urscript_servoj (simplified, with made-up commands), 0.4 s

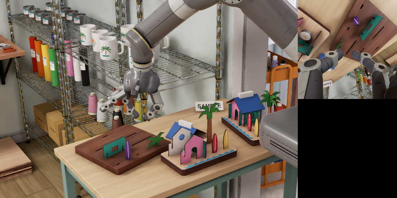R joints -78 41 -51 103 17 51 -41, 532 334 173, 21 -6 -98, 71 70 11, 17, tips 0 -21 176, 30 124 157, 0 19 178, -30 125 157. Torso joints 824. Camera -804 1005 837, 82 -43 -38, -48 -88 -4
servoj([-1.3627, 0.7157, -0.8820, 1.7998, 0.2983, 0.8888, -0.7221])
rq_move(226)
set_thumb([0.000, -0.021, 0.176])
set_index([0.030, 0.124, 0.157])
set_middle([0.000, 0.019, 0.178])
set_ring([-0.030, 0.125, 0.157])
set_torso([0.824])

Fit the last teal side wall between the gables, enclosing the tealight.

servoj([-1.3849, 0.9505, -0.9658, 1.5266, 0.2777, 1.1156, -0.4254])
rq_move(225)
set_thumb([0.000, -0.022, 0.176])
